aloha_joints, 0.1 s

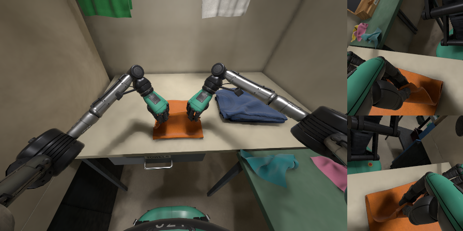R joints 71 38 -66 79 105 -93 -93, 486 -136 938, 9 2 -100, -64 77 -5, 0, tips 8 46 121, 18 52 125, 3 59 126, -13 51 122, -27 52 110. L joints 59 19 -45 76 83 -102 -86, 483 46 938, 9 -2 -100, 65 76 5, 0, tips 14 -46 121, 17 -59 126, 3 -55 124, -12 -51 122, -27 -52 109. Torso joints 288. Base. Head -3 41. Camera 119 -4 1344, 69 -4 -72, -5 -100 0
[1.030, 0.327, -0.791, 1.329, 1.456, -1.783, -1.500, 0.00, 0.014, -0.046, 0.121, 0.017, -0.059, 0.126, 0.003, -0.055, 0.124, -0.012, -0.051, 0.122, -0.027, -0.052, 0.109, 1.239, 0.661, -1.152, 1.370, 1.828, -1.614, -1.628, 0.00, 0.008, 0.046, 0.121, 0.018, 0.052, 0.125, 0.003, 0.059, 0.126, -0.013, 0.051, 0.122, -0.027, 0.052, 0.110, 0.288, 0.000, 0.000, 0.000, -0.051, 0.722]

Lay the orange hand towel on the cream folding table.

[1.070, 0.273, -0.814, 1.161, 1.426, -1.763, -1.595, 0.00, 0.019, -0.069, 0.109, 0.020, -0.036, 0.117, 0.005, -0.049, 0.121, -0.012, -0.047, 0.120, -0.027, -0.051, 0.109, 1.252, 0.573, -1.167, 1.196, 1.796, -1.629, -1.719, 0.00, 0.019, 0.070, 0.109, 0.020, 0.036, 0.117, 0.004, 0.048, 0.122, -0.012, 0.046, 0.120, -0.027, 0.050, 0.109, 0.288, 0.000, 0.000, 0.000, -0.051, 0.722]
